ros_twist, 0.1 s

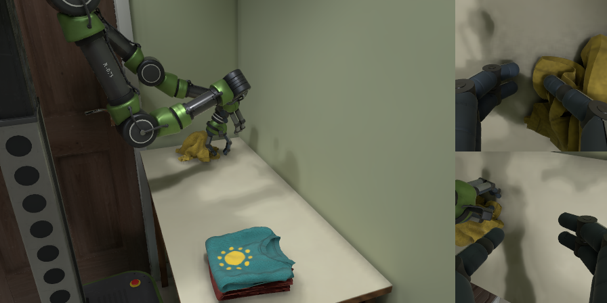R 572 -41 212, 28 31 -91, 24 -94 -25, 59, tips 0 -39 145, 12 38 146, -12 38 146. L 596 141 24, 10 -1 -99, -96 24 -10, 28, tips 0 23 145, 12 -21 147, -12 -22 147. Base. Camera 37 -1189 649, 38 84 -40, 91 -42 -2

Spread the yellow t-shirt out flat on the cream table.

right_twist: {linear: {x: 0.000, y: 0.000, z: 0.000}, angular: {x: 0.00, y: 0.00, z: 0.00}}
right_gripper: {position: 0.060}
right_thumb: {thumb_x: 0.000, thumb_y: 0.000, thumb_z: 0.000}
right_index: {index_x: 0.000, index_y: 0.000, index_z: 0.000}
right_middle: {middle_x: 0.000, middle_y: 0.000, middle_z: 0.000}
left_twist: {linear: {x: 0.001, y: -0.008, z: -0.011}, angular: {x: 0.00, y: 0.00, z: 0.00}}
left_gripper: {position: 0.028}
left_thumb: {thumb_x: 0.000, thumb_y: 0.000, thumb_z: 0.000}
left_index: {index_x: 0.000, index_y: 0.000, index_z: 0.000}
left_middle: {middle_x: 0.000, middle_y: 0.000, middle_z: 0.000}
cmd_vel: {linear: {x: 0.000, y: 0.000}, angular: {z: 0.00}}
